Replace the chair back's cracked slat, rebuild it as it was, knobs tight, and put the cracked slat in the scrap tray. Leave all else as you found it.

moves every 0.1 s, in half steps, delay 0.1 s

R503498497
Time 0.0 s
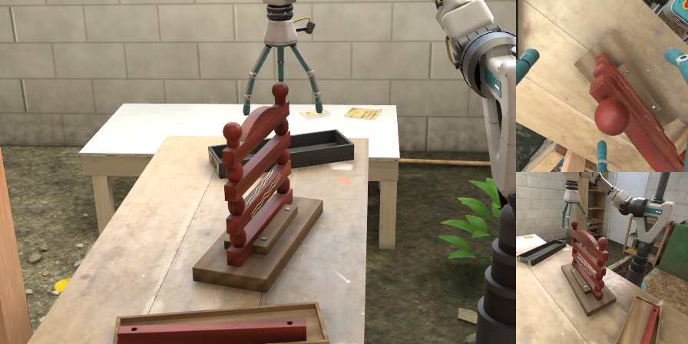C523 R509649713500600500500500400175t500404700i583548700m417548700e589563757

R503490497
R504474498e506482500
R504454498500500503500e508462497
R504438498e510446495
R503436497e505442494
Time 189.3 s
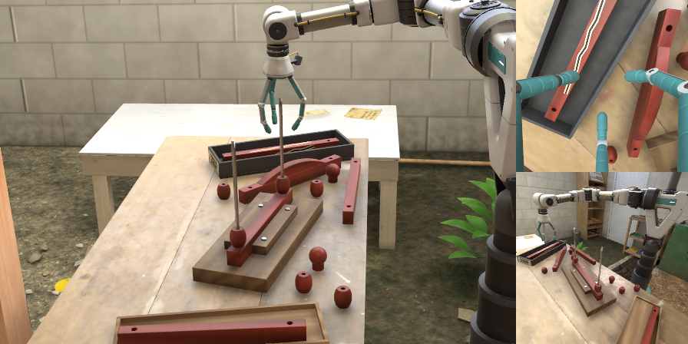C523 R508690789499600500527501404069t500459700i535521700m465521700e597603761

R486416396498504499500
R485416395498504499500e490484499
R485416395e486484498
R485414395498504499500e480484496
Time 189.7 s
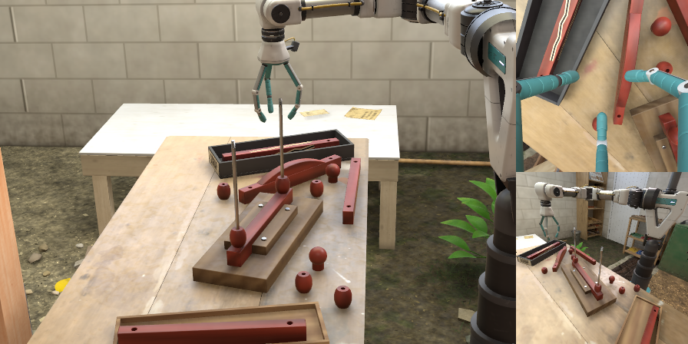C523 R505676771499600500525501403069t500459700i536520700m464520700e598600761

R485416395e473486495
R483414396498504499500
R483416396
R485416395500504500500
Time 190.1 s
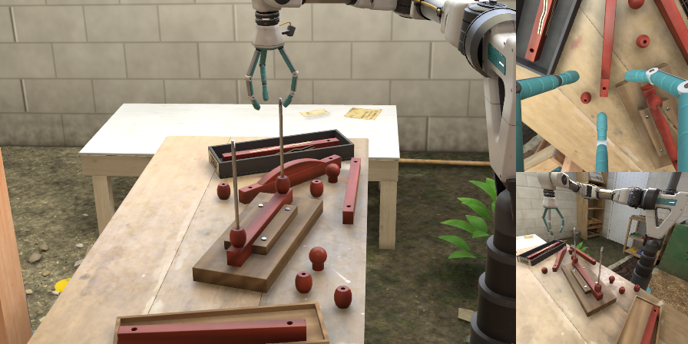C523 R501659750500600500523500403070t500459700i536520700m464520700e594597760

R485416395
R485416395500504500500
R485418395498504499500
R484434386e446472474
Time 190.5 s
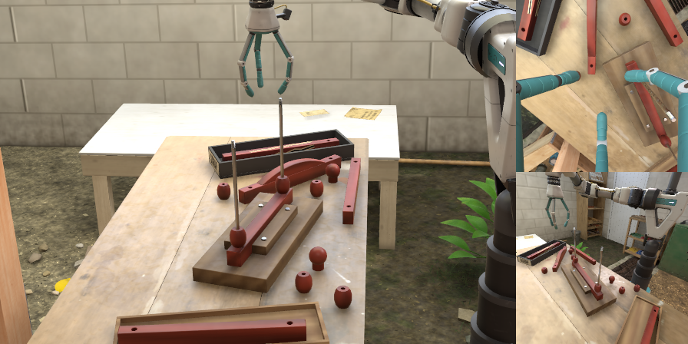C523 R498645732499600501520501402070t500459700i536520700m464520700e586594758

R482452379498504499500e444472473
R480472372
R480486370500504500500
R480496367
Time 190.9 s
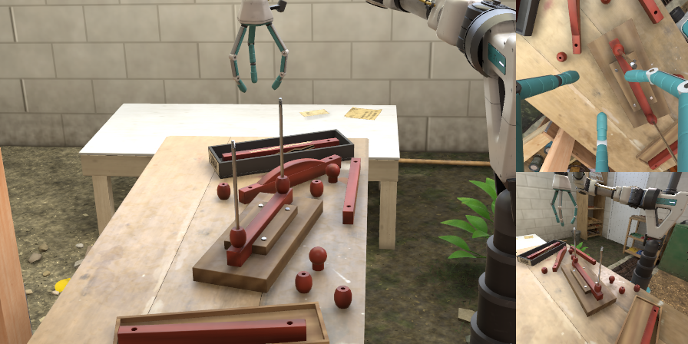C523 R495637711500600500518500402070t500459700i536520700m464520700e574589753

R481498368499504502500
R481498368e432484453
R482496374497504500500e435480450
R489496412
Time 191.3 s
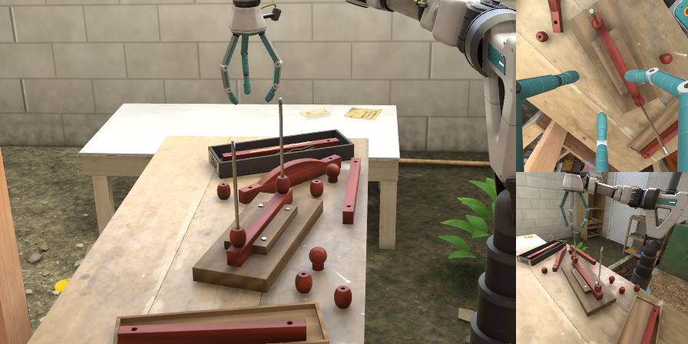C523 R491637687500600501516501401070t500459700i536520700m464520700e561586745

hold
R502498488
hold
hold
